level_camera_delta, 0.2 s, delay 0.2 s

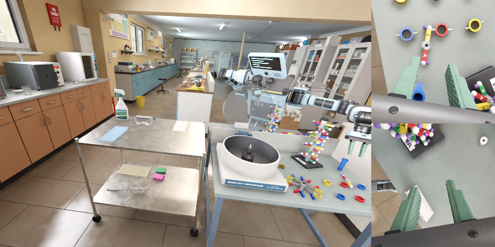R 645 337 1283, 24 96 -11, -40 0 -91, 36. L 982 446 729, -17 93 -34, -90 0 44, 36. Base. Camera 618, 2 40 92, 100 -6 0

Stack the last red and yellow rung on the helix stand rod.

R500500500 L491579473501468499500
